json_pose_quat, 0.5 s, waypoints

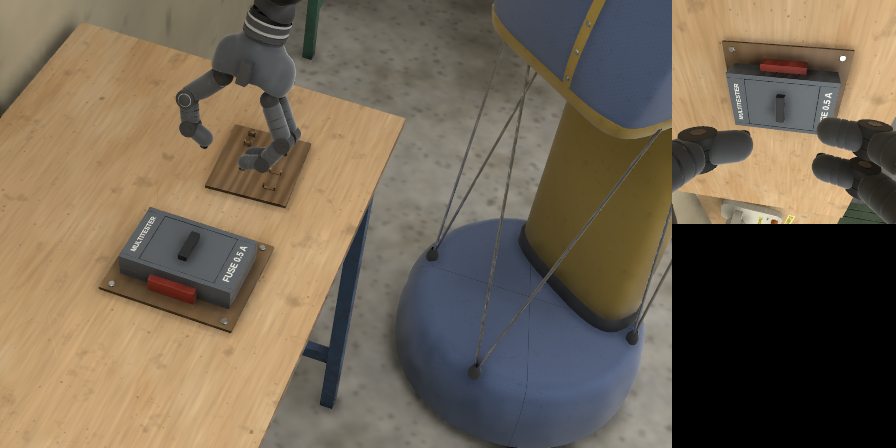R 805 37 180, 35 13 -93, -61 78 -12, 45, tips 0 -34 159, 15 33 160, -15 33 160. Base. Camera 1354 1005 1243, -42 -54 -73, -85 52 10
{"arm": {"position": [0.805, 0.037, 0.180], "rotation": [0.189, -0.330, 0.925, 0.001], "gripper": 0.045, "thumb": [0.000, -0.034, 0.159], "index": [0.015, 0.033, 0.160], "middle": [-0.015, 0.033, 0.160]}, "base": [0.000, 0.000, 0.000]}

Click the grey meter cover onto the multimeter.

{"done": true}
